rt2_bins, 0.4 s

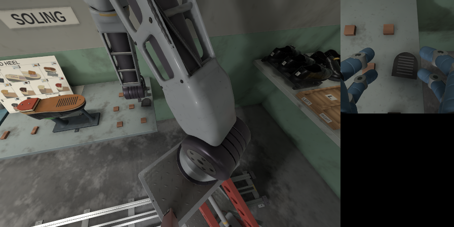R 744 3 135, 61 -25 -75, -41 -91 -3, 63, tips 18 -40 147, 18 39 146, -18 40 147, -18 -40 147. Base. Camera 241 148 644, 45 -33 -83, -60 -80 0

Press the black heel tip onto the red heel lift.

0 134 113 89 124 129 102 127 128 128 128 128 128 128 128 128 128 128 128 128 128 128 128
